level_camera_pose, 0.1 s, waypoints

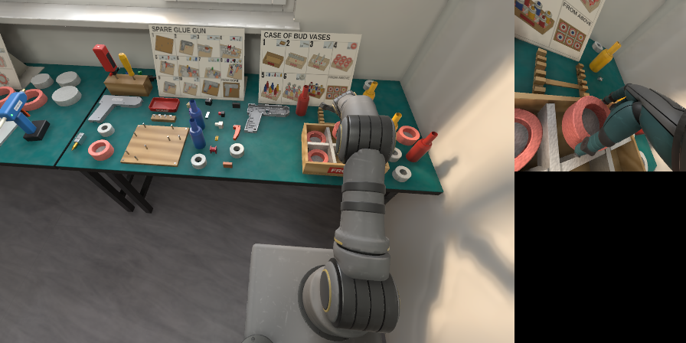R 337 660 619, 1 100 0, 76 -1 65, 53, tips 13 -4 105, 13 85 105, 5 38 54. Base. Head 4 57. Camera 771, 0 84 54, 100 0 0
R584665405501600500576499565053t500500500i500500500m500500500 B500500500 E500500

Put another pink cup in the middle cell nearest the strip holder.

R584667405500600500576500565037t500506501i500495501m500499501 E496500
